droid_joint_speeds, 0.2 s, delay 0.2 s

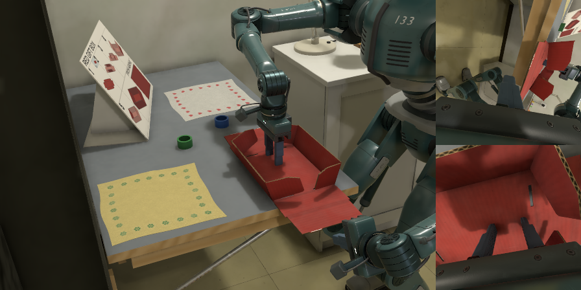R joints 90 21 -103 97 -92 77 -96, 432 -41 795, 0 0 -100, -12 -99 0, 46. L joints 48 52 -58 60 131 -86 -15, 474 287 761, -10 -86 -49, -6 -49 87, 0. Torso joints 301. Base. Camera 1048 950 1488, -36 -79 -49, -89 45 -7

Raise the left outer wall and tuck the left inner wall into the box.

[0.00, 0.00, 0.00, 0.00, 0.00, 0.00, 0.00, 0.58, -0.08, -0.01, 0.01, 0.18, -0.03, 0.16, 0.08, 1.00, -0.001, 0.000, 0.000, 0.00]
